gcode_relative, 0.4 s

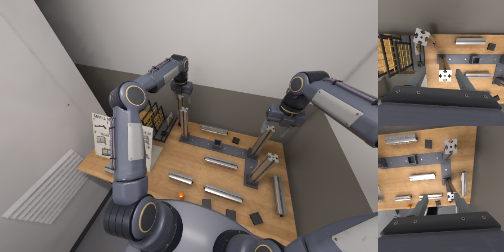R 491 -199 401, 0 0 -100, 0 -100 0, 65. L 650 252 343, 11 -2 -99, -8 -100 1, 75. Base. Camera 48 23 840, 63 20 -75, 31 -95 0

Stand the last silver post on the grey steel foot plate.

T1 G91 G1 X0.4 Y0.2 Z-0.1
T2 G91 G1 X57.0 Y31.5 Z7.5 A-1.2 B-13.3 C-8.8 S74.9
